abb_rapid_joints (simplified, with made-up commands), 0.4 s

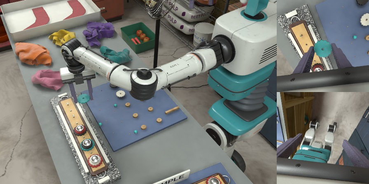R joints 118 22 -96 74 -47 105 -122, 425 -85 280, -29 12 -95, -2 -99 -12, 128. L joints 57 97 -54 76 93 -94 -37, 313 668 106, 0 -1 -100, -30 -95 1, 55. Torso joints 356. Base. Camera -466 908 923, 59 -40 -71, -56 -83 0
T_ROB_R: MoveAbsJ [118.2,22.2,-96.1,74.5,-47.5,105.2,-122.4], v10, fine, tool0;
T_ROB_R: g_MoveTo 128.0;
T_ROB_L: MoveAbsJ [56.8,96.8,-53.8,75.8,93.3,-94.5,-37.4], v10, fine, tool0;
T_ROB_L: g_MoveTo 54.5;
Set_torso [356.4];
Set_base [0.0,0.0,0.0];

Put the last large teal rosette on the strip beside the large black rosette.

T_ROB_R: MoveAbsJ [118.2,22.2,-96.2,74.4,-47.4,105.3,-122.4], v10, fine, tool0;
T_ROB_L: MoveAbsJ [57.8,87.7,-49.8,57.7,84.4,-96.1,-48.4], v200, fine, tool0;
T_ROB_L: g_MoveTo 54.2;
Set_base [-0.2,0.0,0.0];
